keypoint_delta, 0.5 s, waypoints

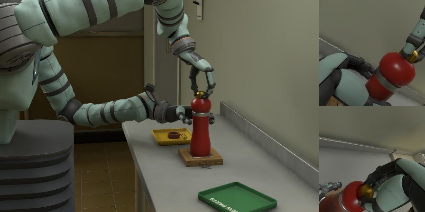R 110 242 1181, -1 100 0, 71 1 -70, 17, tips 13 25 104, 21 55 105, 6 54 104. L 110 318 1188, 42 12 -90, -91 0 -42, 54, tips 13 -6 105, 20 -73 106, 5 -72 105. Base. Camera 428, 0 23 97, 100 0 0

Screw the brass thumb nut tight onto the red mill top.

R500497500517501491490500507t502508498i498494498m500497499 L500500499496498499504499503t500500500i500500500m500500500 B500500500
